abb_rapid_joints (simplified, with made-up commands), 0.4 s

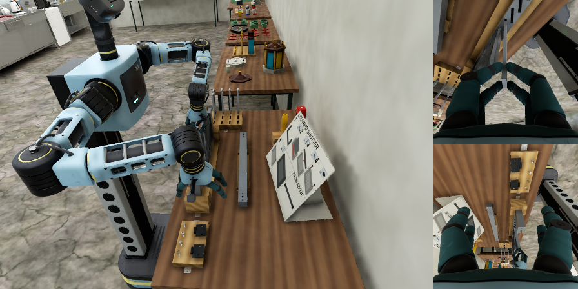R joints 121 90 -121 110 -73 84 20, 398 -365 340, 0 31 -95, -100 1 0, 112, tips 19 -66 131, 19 66 131, -19 66 131, -19 -66 131. L joints 86 31 -104 121 88 -92 128, 303 111 244, -17 25 -95, -79 -61 -2, 2, tips 19 7 131, 19 -12 132, -19 -11 131, -19 8 131. Torso joints 801. Base. Camera 528 -900 892, -11 80 -59, 99 8 -8
T_ROB_R: MoveAbsJ [121.4,89.8,-121.2,109.9,-72.8,83.6,19.9], v10, fine, tool0;
T_ROB_R: g_MoveTo 111.7;
T_ROB_R: Set_thumb [18.6,-65.9,131.1];
T_ROB_R: Set_index [18.6,65.7,131.2];
T_ROB_R: Set_middle [-18.6,65.7,131.2];
T_ROB_R: Set_ring [-18.6,-65.7,131.2];
T_ROB_L: MoveAbsJ [85.7,31.3,-104.1,121.1,88.1,-92.1,128.3], v10, fine, tool0;
T_ROB_L: g_MoveTo 2.2;
T_ROB_L: Set_thumb [18.5,6.9,131.3];
T_ROB_L: Set_index [18.6,-11.5,131.5];
T_ROB_L: Set_middle [-18.6,-10.6,131.0];
T_ROB_L: Set_ring [-18.6,8.0,130.8];
Set_torso [801.4];
Set_base [0.0,0.0,0.0];

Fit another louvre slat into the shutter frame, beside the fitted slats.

T_ROB_L: MoveAbsJ [84.8,30.9,-105.0,120.4,86.2,-91.2,127.9], v30, fine, tool0;
T_ROB_L: g_MoveTo 0.0;
T_ROB_L: Set_thumb [18.5,-5.3,125.2];
T_ROB_L: Set_index [18.6,11.5,119.5];
T_ROB_L: Set_middle [-18.6,8.8,121.6];
T_ROB_L: Set_ring [-18.6,-10.5,121.3];
Set_base [-0.1,0.0,0.0];
